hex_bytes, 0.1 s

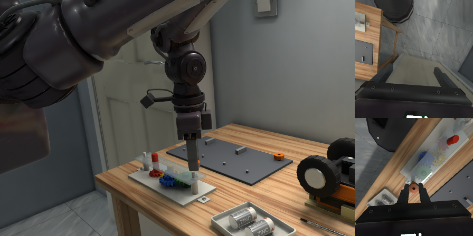R 8 298 679, 0 100 0, 9 0 100, 25. L -278 80 1151, 0 100 0, -76 0 65, 110. Base. Camera 373, -3 28 96, 100 9 0

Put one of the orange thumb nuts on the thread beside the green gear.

80B7F980681A8037DED48800800800800800800000800800800
